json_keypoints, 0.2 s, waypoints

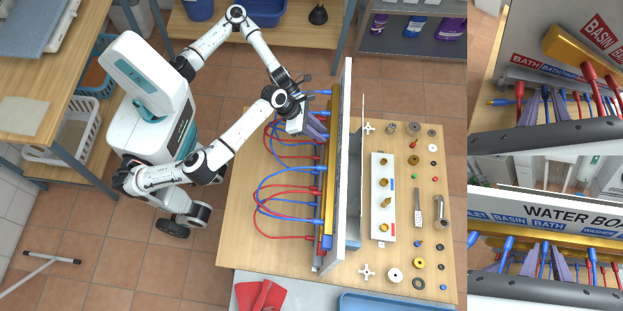R 627 100 1089, 63 10 -77, 15 -99 -1, 28. L 603 248 873, 71 -39 -59, 12 -76 64, 28. Base. Camera 607 -512 2159, -20 38 -90, 95 31 -8
{"right": {"points": [551.0, 87.3, 1181.5, 623.1, 123.5, 1089.3, 630.4, 75.6, 1089.0]}, "left": {"points": [518.2, 293.9, 943.8, 606.2, 229.4, 888.3, 600.6, 265.9, 857.8]}, "base": [0.0, 0.0, 0.000]}

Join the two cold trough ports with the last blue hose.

{"right": {"points": [531.4, 81.4, 1211.0, 604.1, 117.3, 1119.3, 611.4, 69.3, 1119.1]}, "left": {"points": [489.1, 315.8, 973.1, 577.7, 251.7, 918.3, 572.3, 288.1, 887.7]}, "base": [-0.1, 0.0, 0.000]}
